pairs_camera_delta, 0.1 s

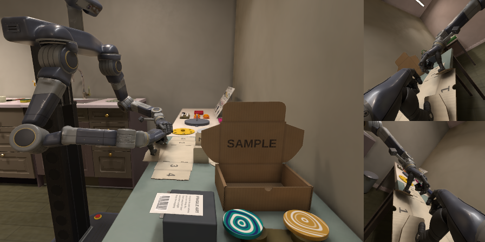R -103 119 932, 31 68 67, 41 -73 55, 29, tips 16 17 107, 16 78 108, 6 44 74, -10 40 66, -21 39 60. L -93 101 1021, 20 90 -38, -26 42 87, 30, tips 16 -16 107, 16 -78 107, 6 -44 75, -10 -40 66, -21 -40 59. Base. Camera 357, -1 -98 -21

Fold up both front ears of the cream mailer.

R: position x=+0 y=+9 z=+12 rotation rx=+3.8 ry=+0.4 rz=-2.4 grip=+1 thumb thumb_x=+1 thumb_y=-1 thumb_z=+0 index index_x=+0 index_y=+0 index_z=+0 middle middle_x=+0 middle_y=+0 middle_z=+0 little little_x=+0 little_y=+0 little_z=+0 | L: position x=-2 y=+12 z=-7 rotation rx=-4.5 ry=+0.4 rz=-1.8 grip=+1 thumb thumb_x=+0 thumb_y=+1 thumb_z=+0 index index_x=-1 index_y=+0 index_z=+0 middle middle_x=-1 middle_y=+0 middle_z=+0 ring ring_x=+0 ring_y=+0 ring_z=+0 little little_x=+0 little_y=+0 little_z=+0 | base forward=+0 left=+0 turn_left=+0.0
